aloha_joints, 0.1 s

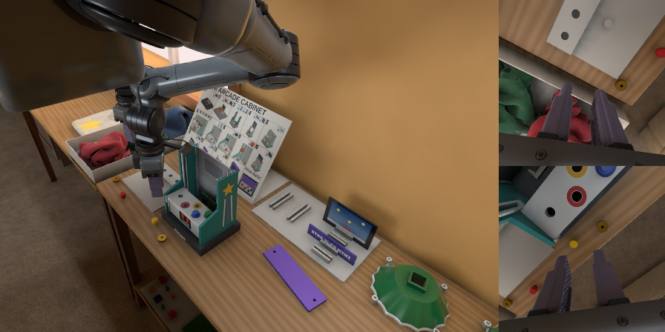R joints 64 -11 -120 101 -71 -30 58, 168 68 163, 0 0 -100, -56 -83 0, 28. L joints 69 70 -124 115 -42 -26 -125, 260 365 147, 0 0 -100, -94 -33 0, 25. Torso joints 711. Base. Camera -122 -534 728, 58 55 -60, 71 -70 6
[1.211, 1.221, -2.160, 2.009, -0.730, -0.462, -2.190, 0.27, 1.117, -0.192, -2.091, 1.762, -1.236, -0.518, 1.012, 0.30, 0.711, 0.000, 0.000, 0.000]

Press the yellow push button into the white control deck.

[1.209, 1.223, -2.161, 1.987, -0.718, -0.448, -2.210, 0.27, 0.992, -0.241, -2.102, 1.565, -1.186, -0.558, 0.776, 0.30, 0.710, 0.000, 0.000, 0.000]
